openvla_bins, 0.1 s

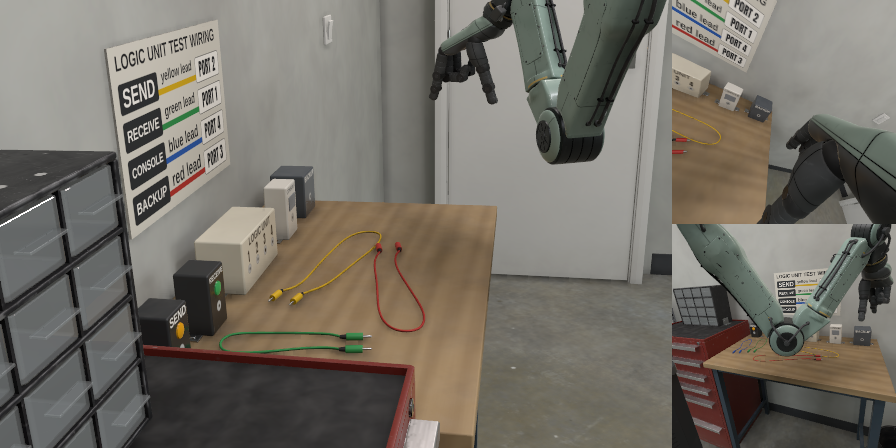R 262 -271 1651, 4 94 33, -82 -16 55, 81, tips 20 -13 147, 20 121 150, 8 53 90, -13 48 80. Base. Camera 1438, -4 -94 -33

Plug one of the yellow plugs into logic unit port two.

123 133 123 126 126 128 162 128 130 129 128 126 128 128 128 128 128 128 128 128 128 128
